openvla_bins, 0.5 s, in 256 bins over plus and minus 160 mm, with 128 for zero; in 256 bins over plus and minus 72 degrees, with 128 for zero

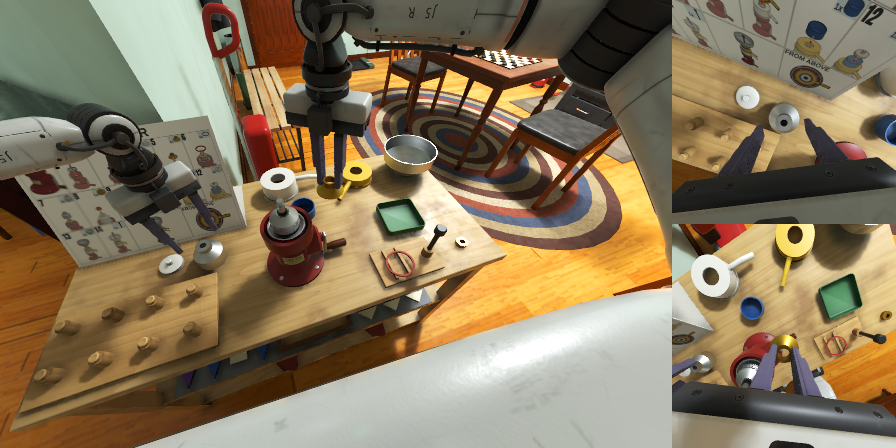R -12 -93 463, 0 62 79, 95 25 -20, 26. L -330 27 523, 0 62 78, 66 -59 47, 75. Base. Head -15 52. Camera 520, 0 -62 -78

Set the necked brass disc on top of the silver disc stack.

66 134 68 128 128 128 32 128 128 128 128 128 128 150 128 128 128 128 128
